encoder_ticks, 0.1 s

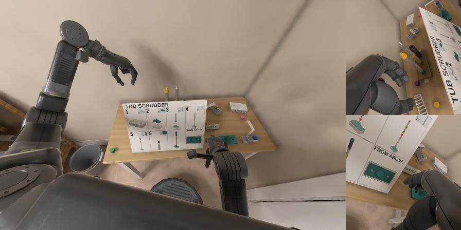R joints -9 1 -30 143 -21 -100 19, 284 -98 909, 0 0 -100, 100 0 0, 96, tips 15 -12 123, 21 106 124, 4 106 125, -13 107 122, -28 104 102. L joints 51 51 -17 95 86 -99 -30, 462 323 1104, 0 0 -100, -53 85 0, 30, tips 15 -24 125, 23 -69 126, 6 -69 125, -10 -40 66, -22 -39 59. Torso joints 352. Base. Head 12 52. Camera 67 21 1437, 60 13 -79, 21 -98 0
1942,2061,1705,3680,1808,913,2260,96,15,-12,123,21,106,124,4,106,125,-13,107,122,-28,104,102,2632,2630,1858,3129,3032,927,1708,30,15,-24,125,23,-69,126,6,-69,125,-10,-40,66,-22,-39,59,352,0,0,2048,2186,2640

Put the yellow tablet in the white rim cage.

1941,2061,1707,3681,1809,913,2260,96,15,-12,123,21,106,124,4,106,125,-13,107,122,-28,104,102,2633,2629,1858,3130,3031,926,1709,30,14,-24,124,23,-69,126,6,-70,125,-10,-40,66,-21,-39,59,352,-3,41,2052,2187,2640
